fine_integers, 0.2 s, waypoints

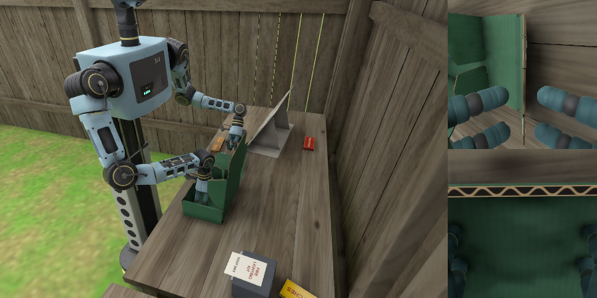R 337 -48 15, 0 0 -100, -7 100 0, 112, tips 19 -66 131, 19 66 131, -19 66 131, -19 -67 131. L 338 257 72, 5 -61 -79, -5 79 -61, 21, tips 19 19 109, 19 -18 109, -19 -18 109, -19 18 109. Base. Camera 715 -742 808, -32 76 -56, 92 39 -1
33660,-4786,1450,-1058,31380,-30,11170,1875,-6635,13136,1857,6601,13103,-1857,6594,13114,-1857,-6669,13132,33816,25728,7222,-937,29439,-10115,2137,1852,1920,10931,1857,-1836,10892,-1857,-1818,10890,-1857,1846,10936,0,0,0

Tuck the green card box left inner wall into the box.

33503,-4879,597,-987,31438,-37,10132,1949,-6029,13379,1857,5860,13372,-1857,6071,13288,-1857,-5968,13332,33954,24678,5498,-946,29311,-10516,3129,1852,2348,10845,1857,-2364,10884,-1857,-2445,10882,-1857,2447,10936,3,-4,0
